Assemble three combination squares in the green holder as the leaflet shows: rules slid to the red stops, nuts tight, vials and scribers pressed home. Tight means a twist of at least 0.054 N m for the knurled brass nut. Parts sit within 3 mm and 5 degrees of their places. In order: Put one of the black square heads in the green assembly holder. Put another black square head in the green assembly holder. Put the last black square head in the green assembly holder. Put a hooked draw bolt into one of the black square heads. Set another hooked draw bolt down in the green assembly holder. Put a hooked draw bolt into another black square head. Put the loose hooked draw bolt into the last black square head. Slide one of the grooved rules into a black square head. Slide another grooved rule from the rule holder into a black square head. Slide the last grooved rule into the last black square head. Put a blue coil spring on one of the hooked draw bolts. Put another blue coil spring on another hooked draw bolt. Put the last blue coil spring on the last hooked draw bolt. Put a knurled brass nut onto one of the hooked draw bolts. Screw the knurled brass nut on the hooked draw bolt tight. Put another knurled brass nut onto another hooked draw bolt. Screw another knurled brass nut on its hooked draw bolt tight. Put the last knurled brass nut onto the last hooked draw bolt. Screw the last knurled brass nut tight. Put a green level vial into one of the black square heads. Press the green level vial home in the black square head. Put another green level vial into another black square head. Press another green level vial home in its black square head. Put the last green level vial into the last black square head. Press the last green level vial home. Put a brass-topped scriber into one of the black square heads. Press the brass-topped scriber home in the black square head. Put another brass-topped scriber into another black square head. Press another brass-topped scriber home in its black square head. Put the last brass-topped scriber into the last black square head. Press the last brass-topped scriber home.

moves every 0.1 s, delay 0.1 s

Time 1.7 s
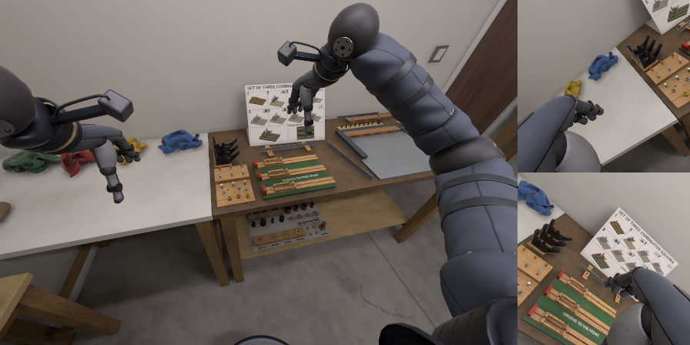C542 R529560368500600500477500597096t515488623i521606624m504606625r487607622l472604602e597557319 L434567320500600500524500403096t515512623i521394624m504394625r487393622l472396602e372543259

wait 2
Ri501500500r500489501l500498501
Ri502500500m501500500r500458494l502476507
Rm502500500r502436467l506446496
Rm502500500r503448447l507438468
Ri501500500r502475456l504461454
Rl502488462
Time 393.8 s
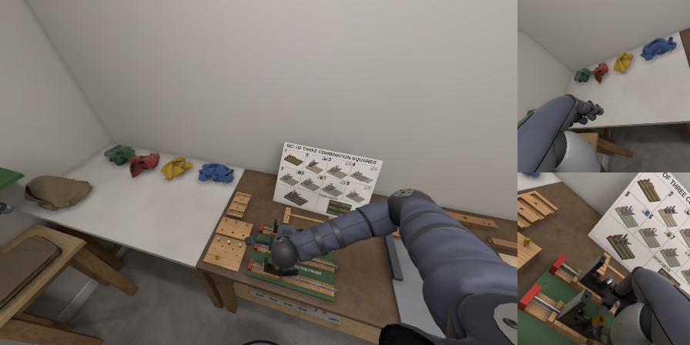C542 R522669335502600507527493596003t511533624i516557625m507544568r490540560l479540555e588591316 L392569287500600500524500403096t515512623i521394624m504394625r487393622l472396602e366556198

R500500501500476500500i501489496m500500497r500501498l500501498
R500500501500462500500m500500497l500501498e527476496
R500499500500457500500t507514496m500501498r500501498
R500499499500463501500e525476493
R500499500500479501500
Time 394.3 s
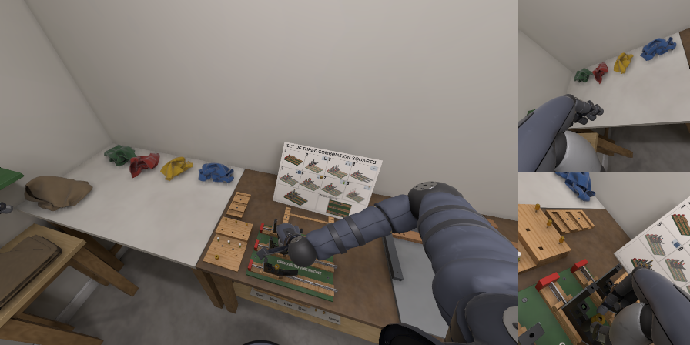C542 R522668335499600507480493598003t516533624i516557625m507544563r491541557l478541552e598582314 L392569287500600500523500403096t515512623i521394624m504394625r487393622l472396602e366556198

Rt500513496i501490496m500500499r499502499l500501499
R499500500t499508498i501494498
Rt499506499i501496499m499500500
Rm500500501r500500501l501500501
Rt500504499i500497499l500500501
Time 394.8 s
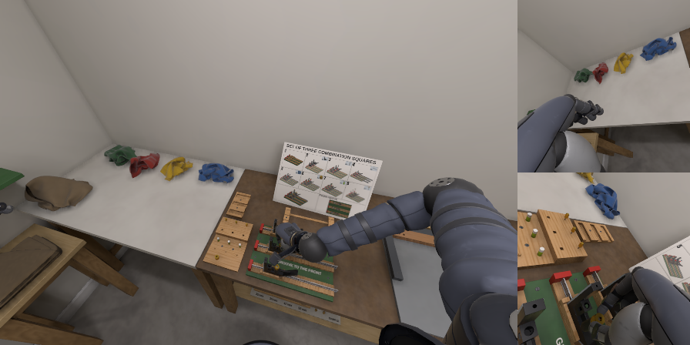C542 R522668335497600507462493592004t517533624i516558625m507545562r490543556l478542551e601579313 L392569287500600500523500403096t515512623i521394624m504394625r487393622l472396602e366556198

Rt500501500i500499500m501500500r500499500l500499500
Rt500499500i500501500m500500499r500500499l500500499
Rt500498500i500502500
Rt500497499i499503499
hold
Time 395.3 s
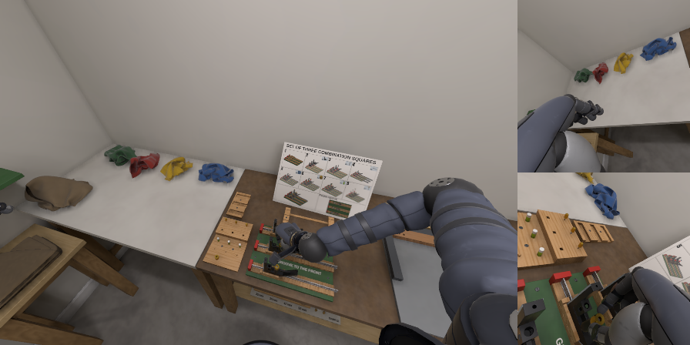C542 R522668335497600507462493592007t517531625i516560625m507545563r490542556l478542551e601579313 L392569287500600500524500403096t515512623i521394624m504394625r487393622l472396602e366556198

hold
Ri500502500m500500502r500500503l500500503
R500494500t499500501i500502501m500499507r500499503l500499503
R499478500500499500500m500499505r500498507l501498506
R494465500500498500500m499499508r500500505l500499503e505479503
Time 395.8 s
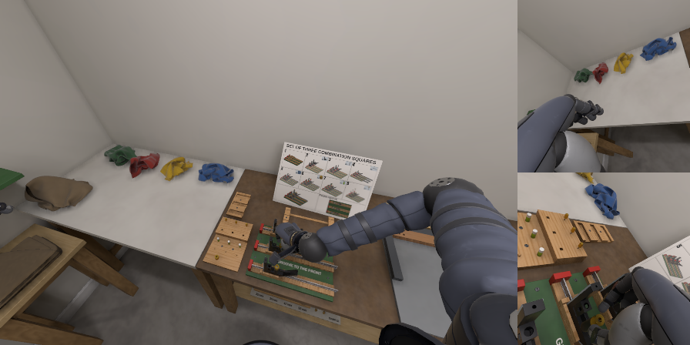C542 R522668335497600506462493592010t516529624i515564625m507544565r490542558l478542553e601578313 L392569287500600500524500403096t515512623i521394624m504394625r487393622l472396602e366556197

R484461498500497500500t499500500r500499503l501498504e496480508
R472466498500496500500m500500505r500500502l501499503e484486514
R460481498500496500500r500499503e469497520
R453496498500496500500m500500502r500500502l500500502e459506522
R451507498500496500500r500500502e454512520
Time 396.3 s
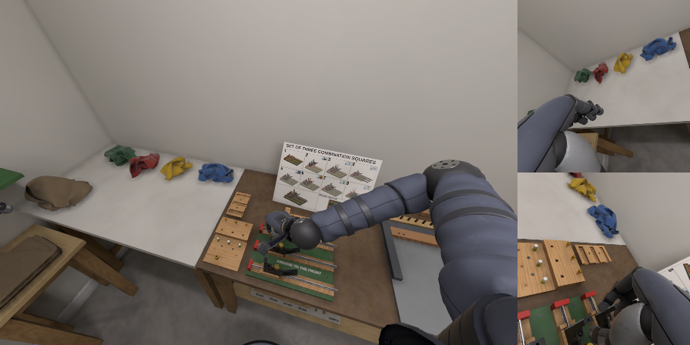C542 R510651334497600507457492590010t515529625i515565626m506543573r490540564l479539558e596571319 L392569287500600500524500403096t515512623i521394624m504394625r487393622l472396602e366556198

R453514498500496500500e453516515
R455519497500496500500e454520510
R456521497500496500500e456519507
R457524497500496500500e457520503
R458526498500497500500e458520499
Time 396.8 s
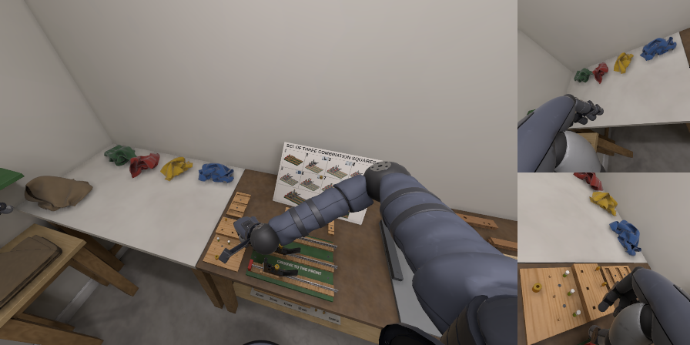C542 R485659333497600506450493587010t515529625i515564626m506543574r490540566l478539559e571579326 L392569287500600500524500403096t515512623i521394624m504394625r487393622l472396602e366556198

R459528498500497501500e460521496
R463529498501496501500e464521493
R471529498501497500500e470520491
R481525499500498500500e479517491
R492514499e491509495
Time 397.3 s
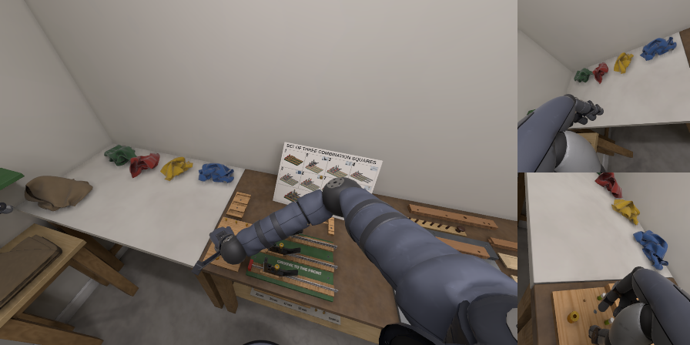C542 R464674332497600506445493583010t515529625i515564626m506543574r490540566l478539559e550590324 L392569287500600500524500403096t515512623i521394624m504394625r487393622l472396602e366556198

hold
hold
hold
hold
hold
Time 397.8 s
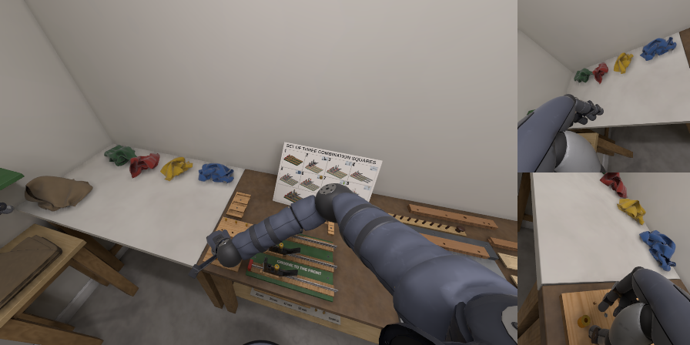C542 R462678332496600506444493583010t515529625i515564626m506543574r490540566l478539559e548593322 L392569287500600500524500403096t515512623i521394624m504394625r487393622l472396602e366556198

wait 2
R498507498
R495514496
R496516496
R498513499
R500508499
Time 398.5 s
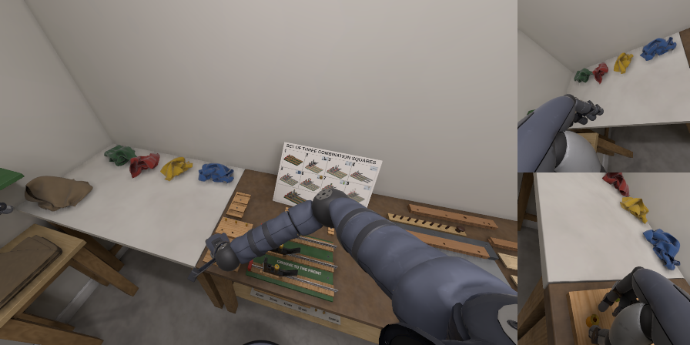C542 R461682331496600506444493583010t515529625i515564626m506543574r490540566l478539559e546596320 L392569287500600500524500403096t515512623i521394624m504394625r487393622l472396602e366556198

hold
hold
hold
Rt500504500i500495500
Rt499505500i500494500
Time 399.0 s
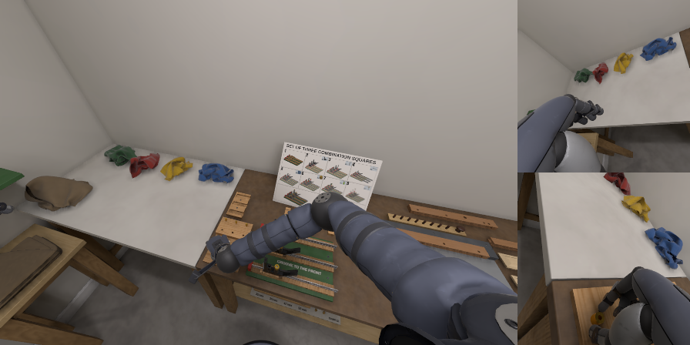C542 R460684331496600506444493583010t515529624i515564626m506543574r490540566l478539559e545597320 L392569287500600500523500403096t515512623i521394624m504394625r487393622l472396602e366556198

Rt500505500i501493500
Rt500505500i501493500
Rt501504499i501495499
Rt501510497i501491496m500500498r500500498l501500498
Rt501515495i502486494m500500497r500500497
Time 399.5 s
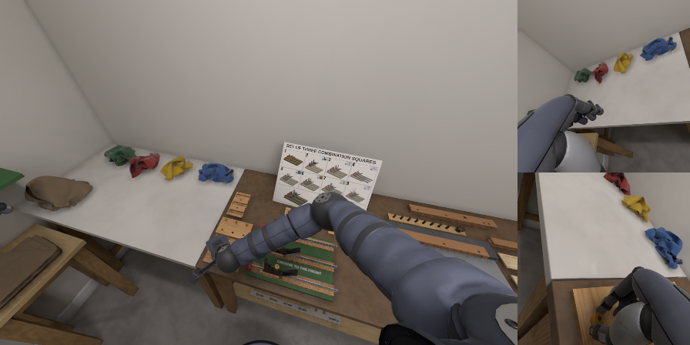C542 R460684331496600506444493583004t515532625i516558626m506543574r490540566l478539559e545597320 L392569287500600500523500403096t515512623i521394624m504394625r487393622l472396602e366556198

Rt501516494m500500497l501500497
R500499501500499500500t501516495i503485495m500500497r500500497
R505492502500494500500t501515495m500500497r500500497l501500497
R512485504500488500500m500500497
R522480508500481501500m500500497r500500497l500500498e536480512
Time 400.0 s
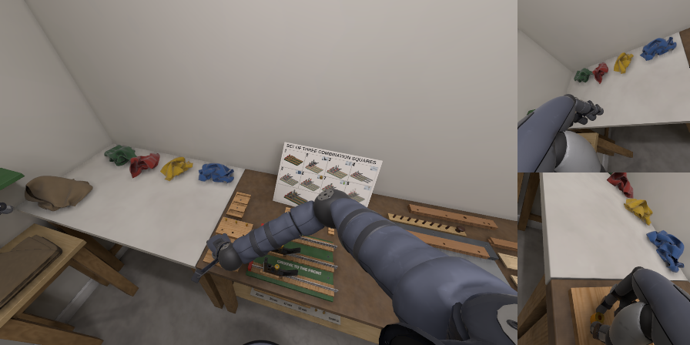C542 R462682331496600506439493579002t515534624i517558626m506543569r490540561l479539555e547596321 L392569287500600500524500403096t515512623i521394624m504394625r487393622l472396602e366556198

R530479511500474501500m500500497l500500498e542471513
R534480512500471500500
R534480512500471500500m500500497r500501498l500501498
R533481511500471500500
R533482512500471500500
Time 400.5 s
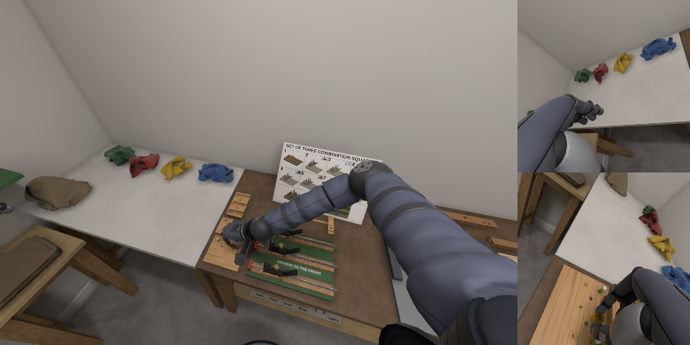C542 R478671337494600504409493541002t515534624i517558626m506544565r491540558l479540553e565579327 L392569287500600500523500403096t515512623i521394624m504394625r487393622l472396602e366556197

R534483512499471500500t502515495m500501498r499501499l500501499
R535483513499471499500
R536483514500471499500e496464502
R536484514500470499500r500501499l500501499e505479499
R537486513499470499500e508489498
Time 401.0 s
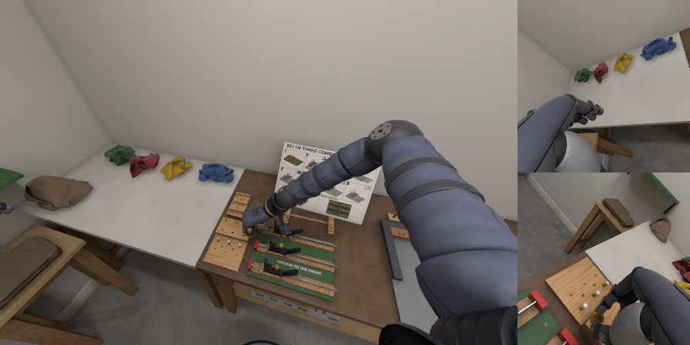C542 R497662343493600501401493488003t515534624i517558626m506545563r490541557l478541551e569555330 L392569287500600500524500403096t515512623i521394624m504394625r487393622l472396602e366556197

R537487513499471499500e510498498
R537489513500471499500e514506497
R537491513500471499500e515513497
R538495514500471499500e510520497 Le500501500
R536501514500471500500e504524498
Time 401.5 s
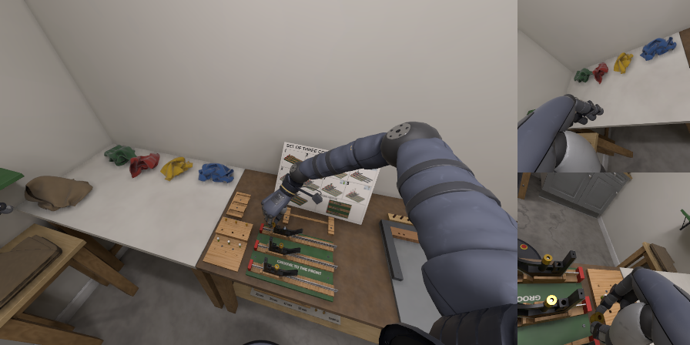C542 R517656350494600497422494438003t515534624i517558626m506545563r490542556l478542551e576555328 L392569287500600500523500403096t515512623i521394624m504394625r487393622l472396602e366556198

R528514510500475500500e495530500
R518524506500479499500e488534500
R508518503500488499500
R501506501t503515495r500501500
hold
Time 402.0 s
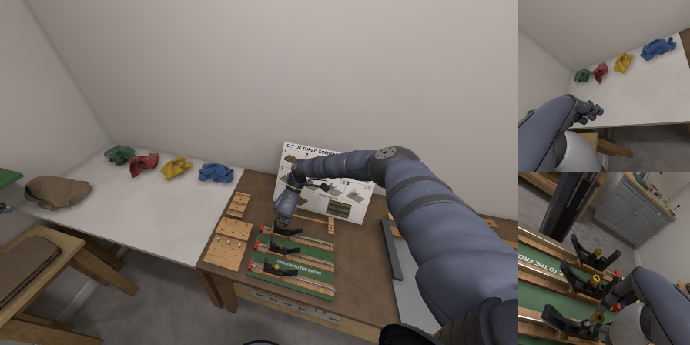C542 R528662354496600495448494415003t515534624i517558626m506545563r490542556l478542551e574569327 L392569287500600500523500403096t515512623i521394624m504394625r487393622l472396602e366556197

R500500499500500500500
hold
hold
R498505501500500501500
R498509501500500502500
